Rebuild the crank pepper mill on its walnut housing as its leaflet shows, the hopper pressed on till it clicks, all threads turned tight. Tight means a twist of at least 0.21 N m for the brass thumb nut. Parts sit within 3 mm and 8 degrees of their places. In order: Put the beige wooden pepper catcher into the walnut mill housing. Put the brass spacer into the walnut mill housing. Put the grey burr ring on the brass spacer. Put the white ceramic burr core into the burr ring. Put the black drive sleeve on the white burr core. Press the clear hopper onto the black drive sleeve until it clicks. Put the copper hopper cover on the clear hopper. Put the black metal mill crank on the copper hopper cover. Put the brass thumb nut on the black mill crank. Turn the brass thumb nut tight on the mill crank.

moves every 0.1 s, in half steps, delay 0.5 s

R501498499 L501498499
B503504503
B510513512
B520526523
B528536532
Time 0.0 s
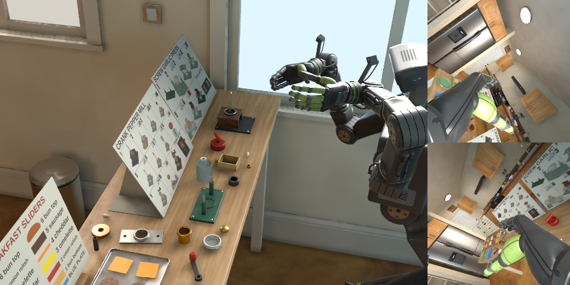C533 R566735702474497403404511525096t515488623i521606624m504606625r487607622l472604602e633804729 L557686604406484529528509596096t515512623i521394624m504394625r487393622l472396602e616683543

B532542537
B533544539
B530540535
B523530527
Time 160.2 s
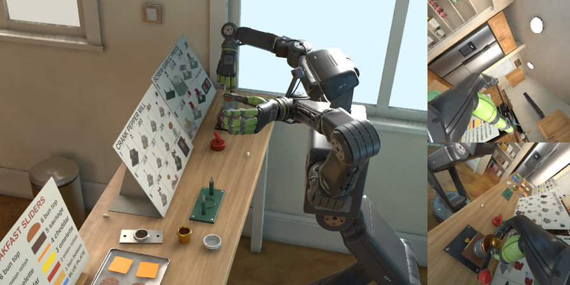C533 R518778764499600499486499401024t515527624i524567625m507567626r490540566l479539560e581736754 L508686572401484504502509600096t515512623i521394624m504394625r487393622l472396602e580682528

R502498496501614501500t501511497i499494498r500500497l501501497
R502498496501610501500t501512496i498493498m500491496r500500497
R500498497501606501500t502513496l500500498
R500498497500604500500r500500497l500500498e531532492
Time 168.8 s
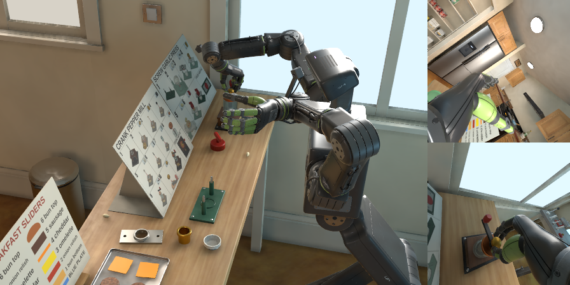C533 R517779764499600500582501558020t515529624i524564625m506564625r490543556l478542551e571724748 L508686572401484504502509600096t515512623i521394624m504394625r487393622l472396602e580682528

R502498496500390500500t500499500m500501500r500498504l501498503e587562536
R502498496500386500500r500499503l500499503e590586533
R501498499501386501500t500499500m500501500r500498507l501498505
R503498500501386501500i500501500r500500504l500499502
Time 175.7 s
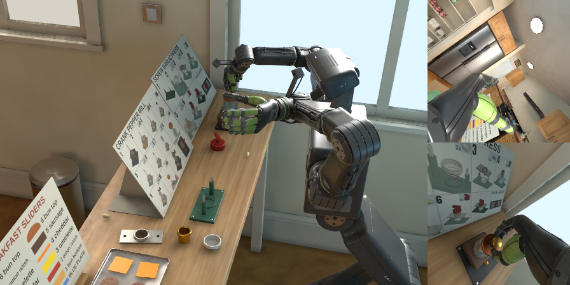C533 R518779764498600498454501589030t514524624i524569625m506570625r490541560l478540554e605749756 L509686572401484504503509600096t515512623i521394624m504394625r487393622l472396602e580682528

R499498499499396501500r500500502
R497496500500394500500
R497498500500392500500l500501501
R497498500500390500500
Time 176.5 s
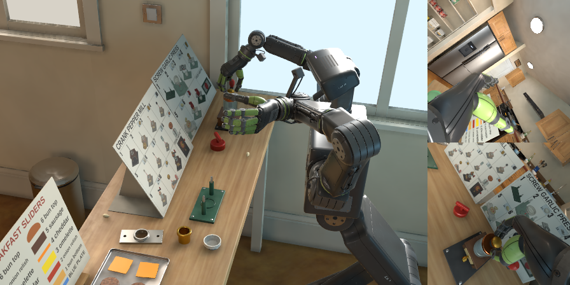C533 R518779764500600499408499462031t514524624i524570625m506570625r490541566l479538559e607751756 L509686572401484504502509600096t515512623i521394624m504394625r487393622l472396602e580682528

R500500497
hold
R503498497500500500500
hold
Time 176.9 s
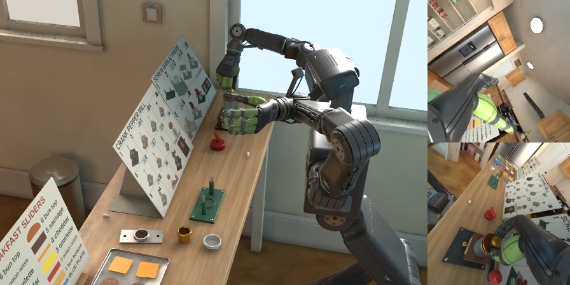C533 R518779764499600499474499403031t514524624i524570625m506570625r490540566l478539560e582736754 L508686572401484504502509600096t515512623i521394624m504394625r487393622l472396602e580682528

R500496497t501503501i500496500m500495500
R501496499500502500500
R503496500500504500500t500504500i500496500m500495500
R503498497500506500500t500505500i500496500m501495500
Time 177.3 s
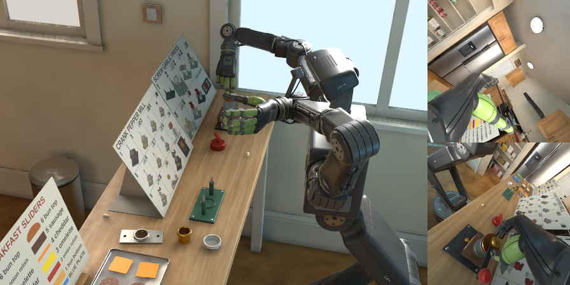C533 R518779764499600499487499401031t514524624i524570625m506570625r490540566l478539560e580736754 L508686572401484504502509600096t515512623i521394624m504394625r487393622l472396602e580682528

R501498499500512500500t500505500i500501500m501500500
R501498499500524500500t500501500i500499500m500499500
R501498499501548499500t501508498i499497499m499496498r500501499l501500499
R503498497501580499500t502513496i499492498m499491497r500500497l501500497
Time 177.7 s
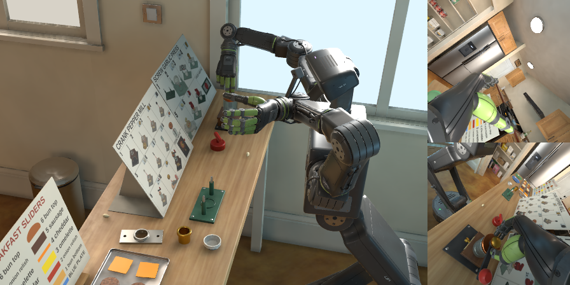C533 R518779764499600499487499401025t515526625i524567625m506566625r490540566l478539560e581736754 L508686572401484504502509600096t515512623i521394624m504394625r487393622l472396602e580682528

R503498497501604501500t503516495i499491498m500490496
R503498497501614501500t503517495i499490498m500490496r500500497
R503496497499612501500t503516495r500500497l501500497
R502496496499608501500r500500497
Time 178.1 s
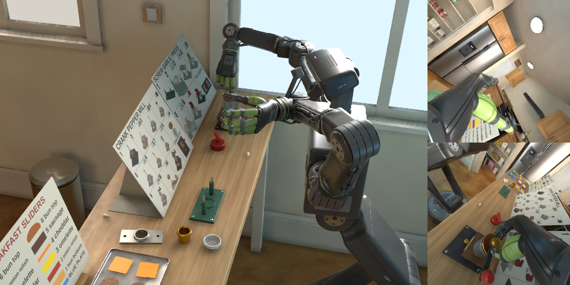C533 R518779764499600499477499403023t515528625i524567625m507566626r490540566l478539560e584737755 L508686572401484504502509600096t515512623i521394624m504394625r487393622l472396602e580682528

R502498496501606501500r500500497
R502498496501604501500r500500497l500500498
R502498496500604500500e506508497
R500498494501604499500
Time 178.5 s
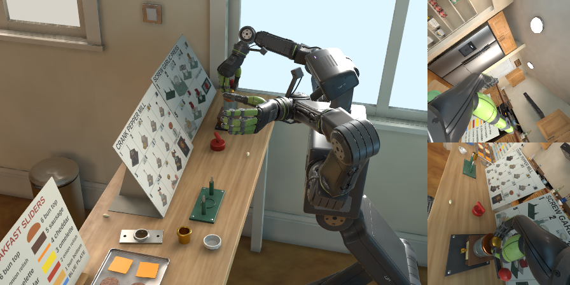C533 R518779764500600499414499449020t514530624i524565626m506564625r490540563l479539557e606751756 L508686572401484504502509600096t515512623i521394624m504394625r487393622l472396602e580682528

R499498496501604499500t504516495r499501498l500501499
R499498496501608499500
R499498496501612499500
R497498497501614499500i498490497r500501499l500501499e412432501
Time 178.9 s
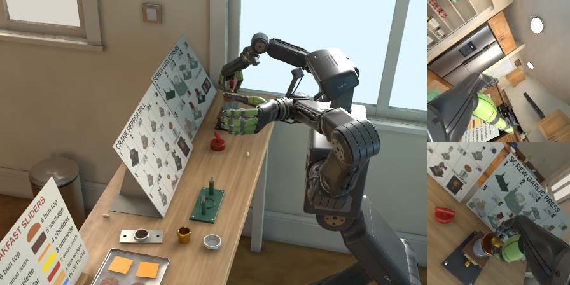C533 R518779764499600499401499514020t514530624i524565626m506564625r491540560l479539554e613756755 L508686572401484504502509600096t515512623i521394624m504394625r487393622l472396602e580682528

R497498497501614499500
R499496499501610499500
R497498497500602497500i499491497r500502499l500501499e410450481
R497498497500600497500e419438473
